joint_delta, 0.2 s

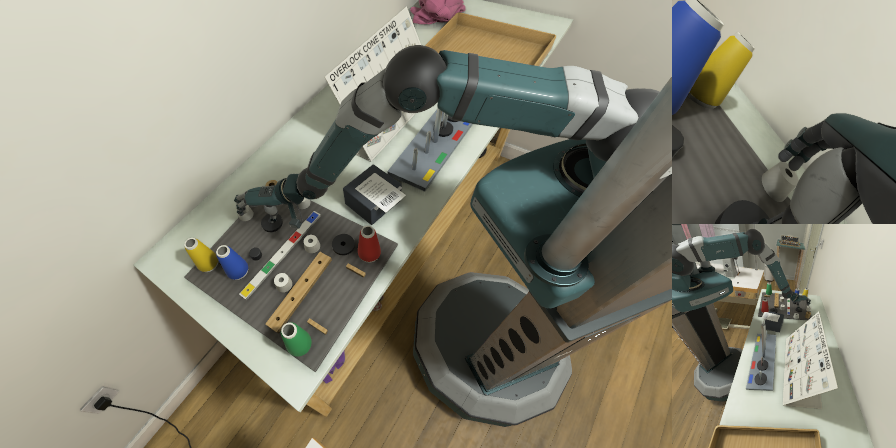R joints -59 71 77 -28 0, 422 639 845, 20 33 -92, 47 79 39, 68, tips 15 5 124, 21 89 126, 4 89 125. Torso joints 719. Base. Camera -209 528 1636, 54 -9 -83, -33 -94 -11

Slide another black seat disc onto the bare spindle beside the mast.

R500497502501500501t500500500i499500500m500500500 B500500500
